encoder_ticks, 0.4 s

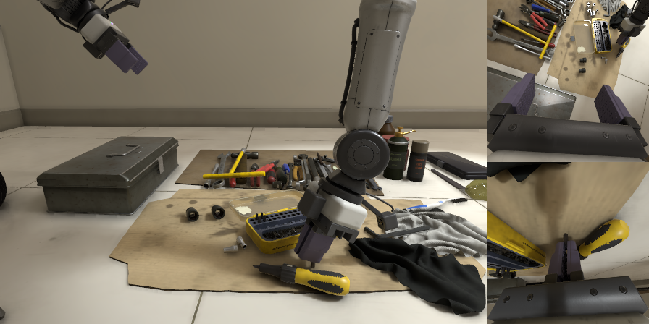R joints 13 12 -136 32 66 16 -31, 61 -184 36, -6 42 -90, -99 -13 0, 4. L joints 2 6 -9 85 48 -86 93, 388 113 328, -8 -66 -75, -100 5 6, 94. Torso joints 24. Base. Camera -337 -18 322, 94 -14 -31, -15 -99 -1
2198,2190,504,2414,2801,2227,1694,4,2067,2118,1949,3019,2596,1068,3112,94,24,0,0,2048

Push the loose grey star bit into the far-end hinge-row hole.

2204,2214,549,2460,2815,2204,1631,0,2068,2118,1949,3019,2596,1068,3112,94,24,0,0,2048
